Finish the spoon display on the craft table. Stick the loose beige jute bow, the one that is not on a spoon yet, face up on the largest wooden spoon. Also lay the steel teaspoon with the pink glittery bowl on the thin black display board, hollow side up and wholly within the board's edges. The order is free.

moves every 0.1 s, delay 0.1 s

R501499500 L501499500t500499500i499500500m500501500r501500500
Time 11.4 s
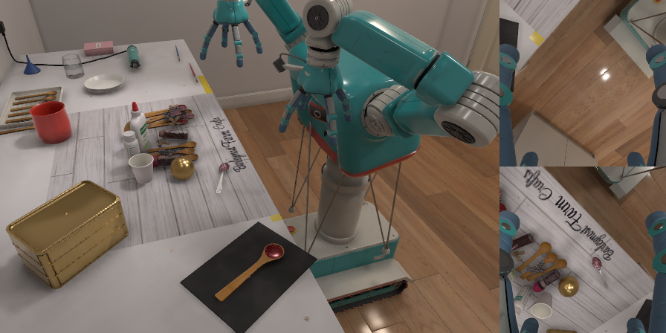C536 R490580489500600499528499404126t500427623i572500623m500572623r428500623e505548557 L536596426500600499471501596126t500573623i573500623m500427623r427500623e591569388

R501499506 L496501501500497500500t500491500i491500500m500509500r509500500
R501498514e490500516 L489504503500492500500t500488500i488500500m500512500r512500500
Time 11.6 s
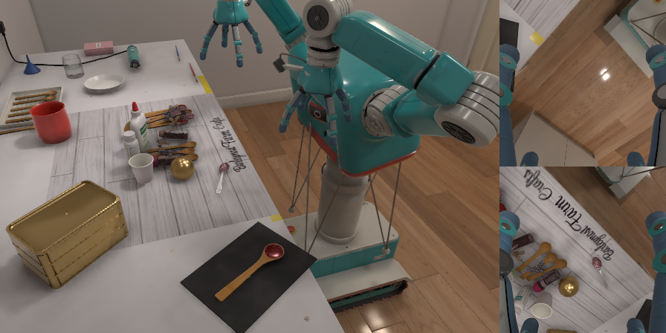C536 R490580489500600500528499404126t500427623i572500623m500572623r428500623e505548557 L536596426500600499471501596126t500572623i572500623m500428623r428500623e591569388

R500497528 L481507506500485500500t500489500i489500500m500511500r511500500e483497501
R499498541 L475510508500477500500t500491500i489500500m500511500r511500500e477496502
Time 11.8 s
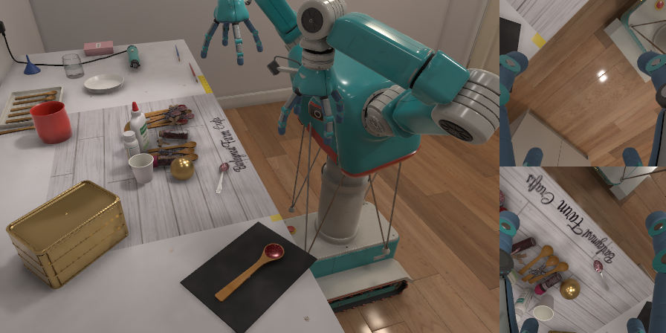C536 R491580493500600500528499404126t500427623i572500623m500572623r428500623e504548560 L533597426500600499463501593113t500563623i563500624m500437624r437500624e590568389

R500498552 L471512508500470500500t500494500i489500500m500511500r511500500
R500498560 L470512509500466501500t500495500i489500500m500511500r511500500
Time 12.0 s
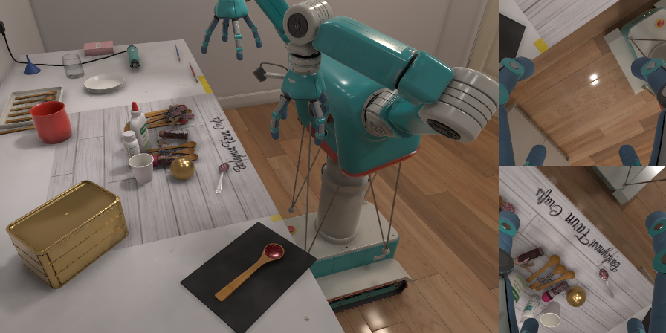C536 R490580503500600500528499404126t500427623i572500623m500572623r428500623e501546569 L527600428501600500446501584103t500558624i558500624m500442624r442500624e585568389

R499498564500500500500 L472513508500464500500t500495500i489500500m500511500r511500500
R499498564e500503562 L474513507500463500500t500494500i489500500m500511500r511500500
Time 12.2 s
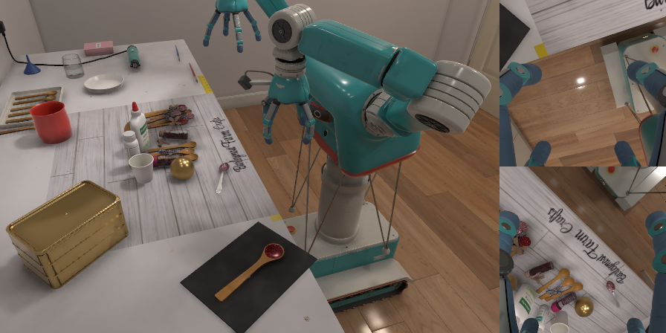C536 R490580516500600499528499404126t500427623i572500623m500572623r428500623e499545582 L520603430500600500426501567093t500555624i551500623m500449623r449500623e580565391

R500498560e505505556 L475513506500464501500t500493500i489500500m500511500r511500500
R501498554e505508550 L476513506500463501500t500492500i488500500m500512500r512500500e482491510
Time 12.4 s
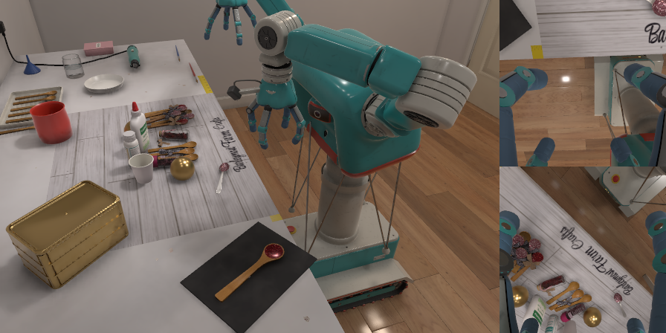C536 R490580530500600499528499404126t500427623i572500623m500572623r428500623e498546596 L515606431501600500410501544084t500552624i545500624m500455624r455500624e575564392

R500499541 L477514506500463500500t500491500i488500500m500512500r512500500e482491511
R500499528 L478515506500463500500t500491500i488500500m500512500r512500500e482493510
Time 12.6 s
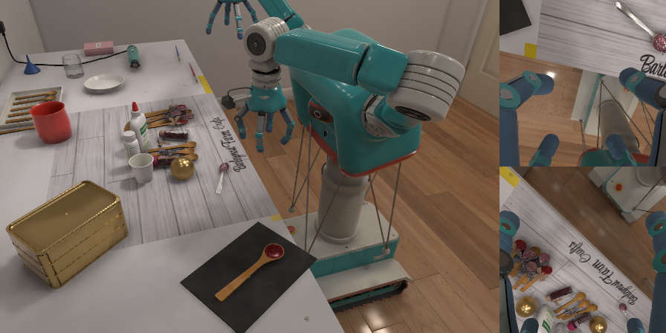C536 R490580541500600499528499404126t500427623i572500623m500572623r428500623e500548607 L509609433500600500402500518073t500547624i539500624m500461624r461500624e571562394

R501498515 L478517506500464500500t500489500i487500500m500513500r513500500e481495510
R501498506 L477519506500463501500t500488500i488500500m500512500r512500500
